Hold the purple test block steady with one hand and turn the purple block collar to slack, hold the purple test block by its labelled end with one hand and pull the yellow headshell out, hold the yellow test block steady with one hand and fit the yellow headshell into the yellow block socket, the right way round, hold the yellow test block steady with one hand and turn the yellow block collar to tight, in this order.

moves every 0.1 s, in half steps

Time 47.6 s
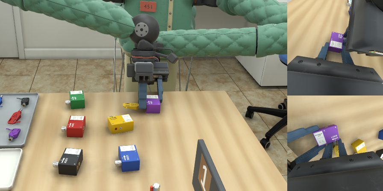C528 R504633474502595469506469405018e386556531 L511633484506550414400500493040e631586518

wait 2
L501496502
hold
R504496501
R504496501
hold
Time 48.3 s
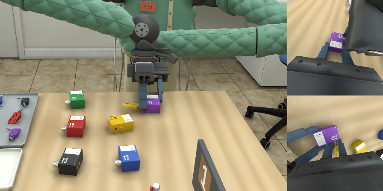C528 R504633474502595469506469405018e386556531 L511633484506550414400500493040e631586518

hold
hold
R503498503500500500482
hold
R503496503
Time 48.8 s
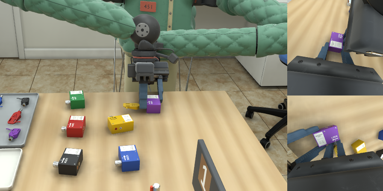C528 R504633474502595469506469405012e386556531 L511633484507550414400500492040e631586518

hold
R503496503504500501500
R503496503510500501500
R503496503525500500500
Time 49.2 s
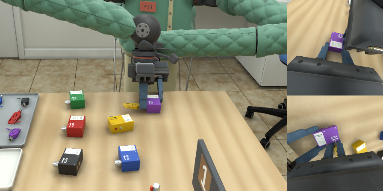C528 R504633475501596472506472404012e387556530 L511633484507550414400500492040e631586518

R501498502541502502500
R501498502563502504500
R503498503578500504500e563532457 L501498502
R503496505586500504500
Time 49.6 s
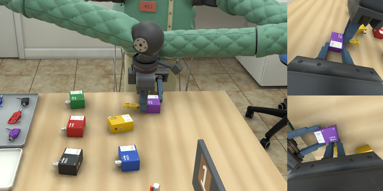C528 R504633475499598521506521402012e394559525 L511633484507550414400501492040e630586518

R503496505583500505500
R503496505571500504500
R503496503555500504500
R503496503534502503500
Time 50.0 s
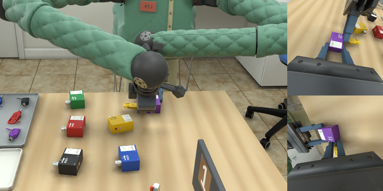C528 R504633475496578563505563423012e406568518 L511633484507550414400501492040e630586518

R501496502518500503500
L499496504
hold
hold
R501498502496502499510
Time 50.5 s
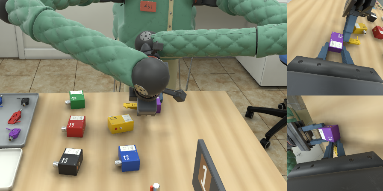C528 R504633475495574567504567426012e409570516 L511633484507550414400500492040e631586518

R501498502490502499506
R502498501476500498500 L499496502
R502496501457500497500e476474512
R502498501437500496500
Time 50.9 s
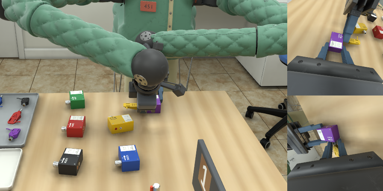C528 R504633475497585553505553416018e404567519 L511633484507550414400500493040e630586518

R501498502420500496500
R502498501410500495500e440454540
R500496500412500496500
R502496501429500496500
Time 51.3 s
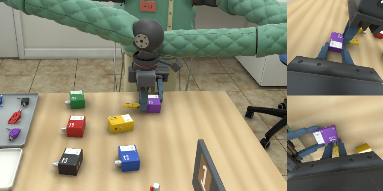C528 R504633475499600498506498400018e391556527 L511633484506550414400500493040e631586518

R502496501445500496500
R504496501466500497500 L502498501
R504498501482500499500
R503498503492500500500
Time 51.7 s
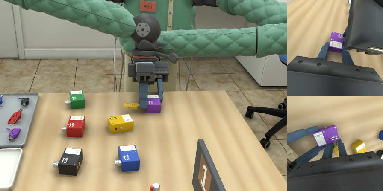C528 R504633475501596471506471405018e387554530 L511633484507550414400500493040e631586518

R501498502
hold
L499496502
R501498502500500500482
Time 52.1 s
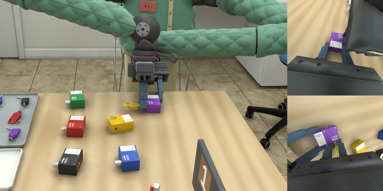C528 R504633475501595469506469405018e386554531 L511633484507550414400500492040e631586518

hold
hold
hold
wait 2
R502496501502500501500
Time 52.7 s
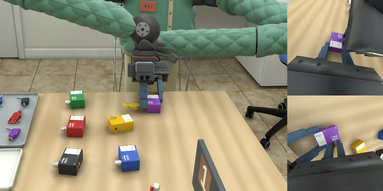C528 R504633475501595469506469405012e386554531 L511633484507550414400500493040e631586518

R502498501504500499500
R501498502510500501500
R501498502524500502500
R503498503541502502500e533508478
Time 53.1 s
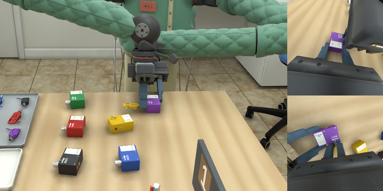C528 R504633475501597478506478403012e387555530 L511633484507550414400500493040e631586518

R503498503561502504500
R503498503578502504500
R503498503586500504500
R503498503583500505500
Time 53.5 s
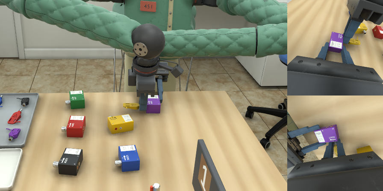C528 R504633475499598521506521402012e398560523 L511633484507550414400501492040e630586518

R503496505569500504500
R503496505555502504500
R503496505534502503500 L501496504
R503498503518500501500
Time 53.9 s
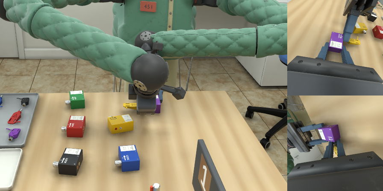C528 R504633475496576564504565424012e408569517 L511633484507551414400500493040e630586518

R501498502
hold
hold
R501498502496500501510e512502495
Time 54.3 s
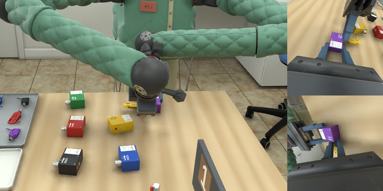C528 R504633475496574567504567426012e408570517 L511633484507550414400501492040e631586518

R501498502490500499506e504492499
R502498501473500499500
R502496501457500497500
R501498502437500496500
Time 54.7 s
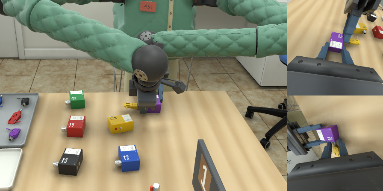C528 R504633475497587549505549413022e404565519 L511633484506550414400500493040e630586518

R502498501420500496500
R500496500412500496500
R502496499415500494500e447462538
R502496501427500495500
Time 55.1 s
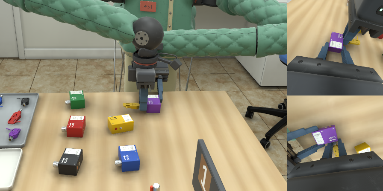C528 R504633475500600492506492401018e392555527 L511633484506550414400500493040e631586518

R504496501443500495500
R502498501466500497500
R504496501480500499500
hold
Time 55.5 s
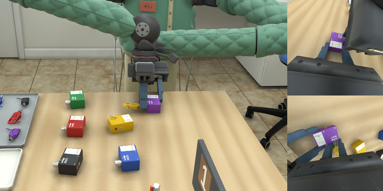C528 R504633474502595469506469405018e387553531 L511633484507550414400500492040e630586518

R503498503
hold
hold
R501498502502500501482
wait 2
